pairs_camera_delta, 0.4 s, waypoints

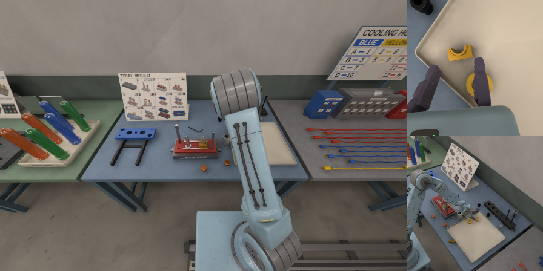R 221 -35 801, 40 15 90, 78 47 -42, 52. Base. Head 0 47. Camera 617, 0 -68 -73

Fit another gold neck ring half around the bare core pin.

position x=+12 y=+3 z=+26 rotation rx=+0.0 ry=+0.4 rz=-0.4 | head pan=-0.1 tilt=+0.0
